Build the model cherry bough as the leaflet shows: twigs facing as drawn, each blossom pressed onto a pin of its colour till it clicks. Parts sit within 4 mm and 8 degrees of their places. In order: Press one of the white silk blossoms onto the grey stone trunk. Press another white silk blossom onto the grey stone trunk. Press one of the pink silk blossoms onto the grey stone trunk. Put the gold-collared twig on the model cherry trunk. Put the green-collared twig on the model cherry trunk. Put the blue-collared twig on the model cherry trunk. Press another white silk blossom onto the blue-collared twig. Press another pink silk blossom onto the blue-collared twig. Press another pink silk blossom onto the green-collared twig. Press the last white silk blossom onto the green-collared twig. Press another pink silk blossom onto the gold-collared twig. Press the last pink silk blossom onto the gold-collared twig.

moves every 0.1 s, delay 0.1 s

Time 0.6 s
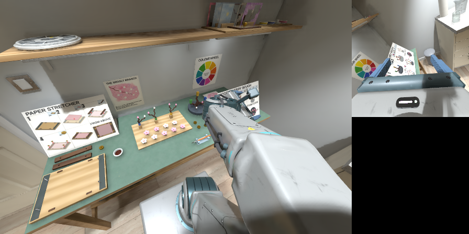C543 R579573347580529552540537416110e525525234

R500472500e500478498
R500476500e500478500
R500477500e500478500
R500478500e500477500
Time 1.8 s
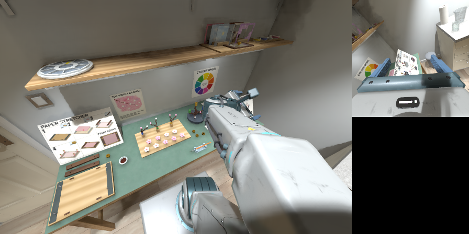C543 R579573347580529552540537416110e525526234

hold
hold
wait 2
R499501502499499500500
R497505506497498501500
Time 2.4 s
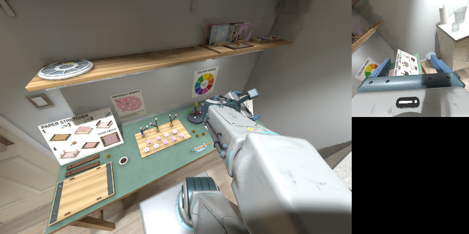C543 R579573347580529552540537416110e525526234

R494512512494495502500
R490518519491492503500
R485524524489489503500
R480531529487486504500
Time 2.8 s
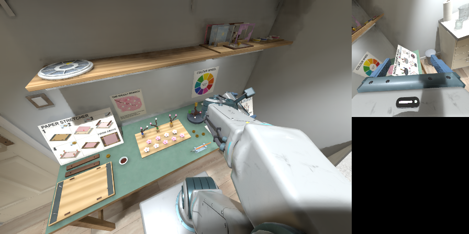C543 R576578353575537555546530417110e526524240

R475537533484483504500
R469541535483480505500
R463546536482478505500
R457549536482475506500
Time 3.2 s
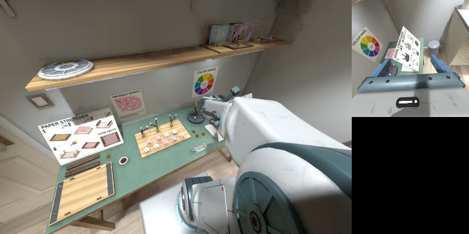C543 R565594366558553561564516425110e527520255

R452552535482473506500
R448552533484471506500
R444553531486470506500
R442552528488469506500
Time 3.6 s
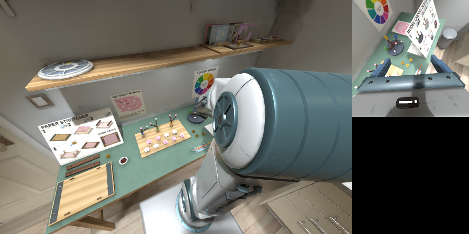C543 R545615379530572563587506452110e525518276

R440551525490469505500
R440549522492469505500
R441547519495470505500
R444544517499471505500
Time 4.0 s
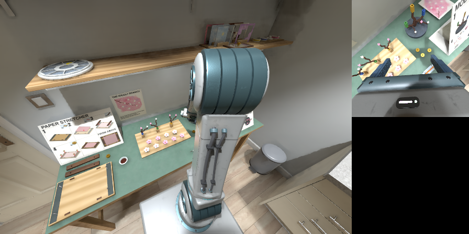C543 R521635389499581558599508491110e518522300

R447540515502472504500
R451537512504474503500
R456534511505476503500e470526542
R460531509507477502500e469528538
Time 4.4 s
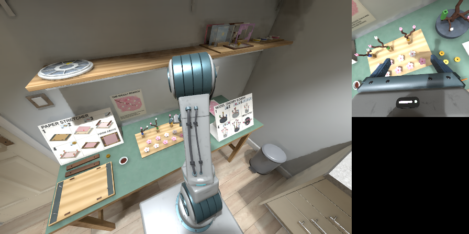C543 R501651395474579555595512528110e507531319

R464528507508479501500e471529534
R469525506509482501500e473528529
R474522505509484501500e475527524
R478520504509486500500e478526520
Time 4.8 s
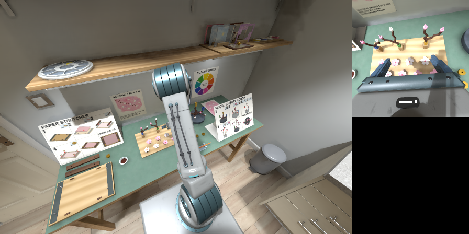C543 R487663398457573553583509554110e495543331

R481516502508488500500e481522516
R486513501507491500500e484519512
R489510501506493500500e487515509
R493508501504495500500e491512507
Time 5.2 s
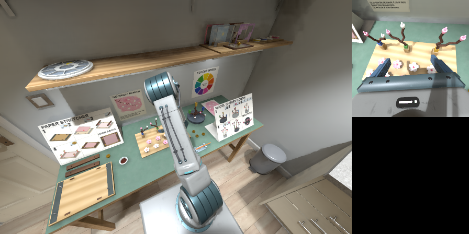C543 R480669399449567554574503567110e489550336

R496504500503497500500
hold
R499500500
hold
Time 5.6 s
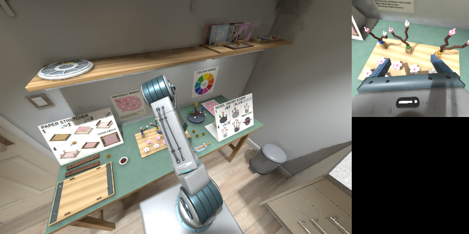C543 R478671399447565554571500570110e487552337

hold
hold
R508502501500500500460
R517504504500500500460
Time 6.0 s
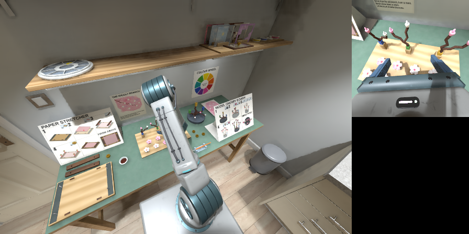C543 R479671399447565554571500570110e488553338

R531506508500500500460
R539507510499500500472
R540507510
R535507510
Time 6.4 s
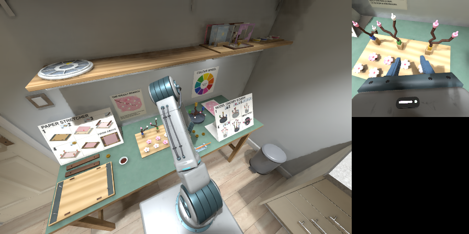C543 R492673403447566554571500570053e494556344

R525511508
R515514508
R505517507
R499516506
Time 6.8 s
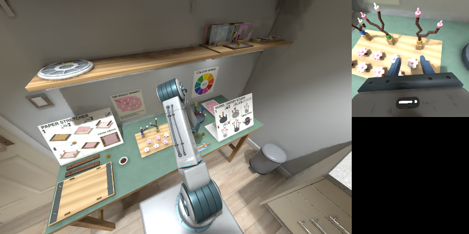C543 R500679406447566553571501570053e498562350

R498512503
R498507502
R499503501
hold
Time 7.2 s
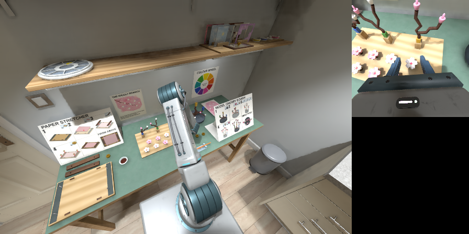C543 R499682407447566554571500570053e498565352

R500501500
hold
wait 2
R498506501
R497514503
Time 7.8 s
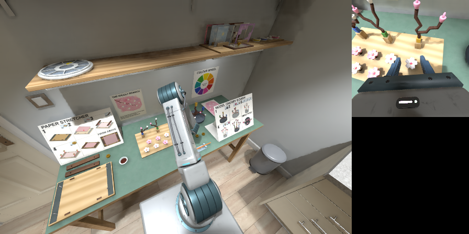C543 R499683407447566554571500570053e497566352

R496521505
R497523505
R498519503
R499513501
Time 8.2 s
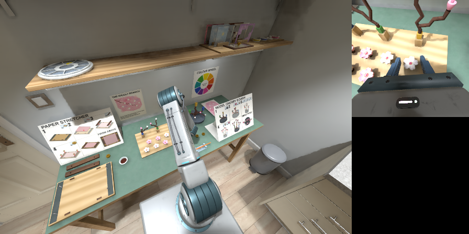C543 R497692409447566553571501570053e497574356

R500506500
hold
hold
R500500500500500500460
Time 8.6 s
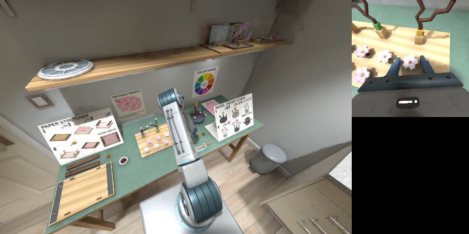C543 R497693409447566554571500570053e497575357

R500500500500500500460
R500500500500500500462
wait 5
R500490500
R501480500500501500500
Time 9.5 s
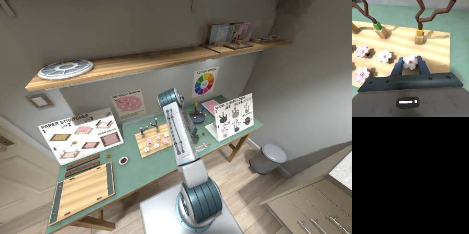C543 R497693409447566554571501570037e497574356

R506468503500507500500
R512463505500513500500
R520463509500518500500
R525468511500520500500
